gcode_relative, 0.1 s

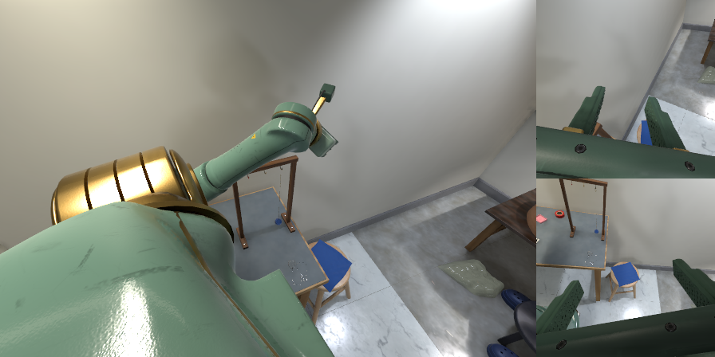R 383 -74 543, 23 80 -55, 93 -3 36, 110. L 432 440 479, 77 39 -50, 22 -90 -37, 50. Camera 60 72 788, 37 64 -68, 87 -50 0

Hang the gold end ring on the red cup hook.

T2 G91 G1 X0.6 Y2.2 Z-10.4 A0.2 B-2.0 C3.6 S41.1
